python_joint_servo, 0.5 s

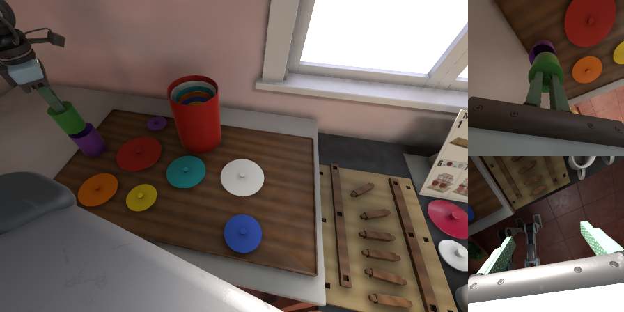R joints 20 118 33 136 123 -83 54, 328 -302 317, 0 0 -100, 1 -100 0, 110. L joints 139 88 -105 86 -89 93 -32, 419 626 195, 0 -1 -100, -50 -87 0, 14. Torso joints 355. Base. Head 24 52. Camera 201 31 543, 56 25 -79, 41 -91 0
right.servo_j([0.352, 2.059, 0.571, 2.374, 2.150, -1.454, 0.948])
right.gripper.move(0.110)
left.servo_j([2.427, 1.538, -1.833, 1.495, -1.560, 1.626, -0.563])
left.gripper.move(0.014)
torso.move(0.355)
base.move(0.000, 0.000, 0.000)
head.move(0.419, 0.905)

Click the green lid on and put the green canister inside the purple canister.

left.servo_j([2.367, 1.511, -1.856, 1.448, -1.551, 1.542, -0.585])
left.gripper.move(0.010)
head.move(0.419, 0.903)
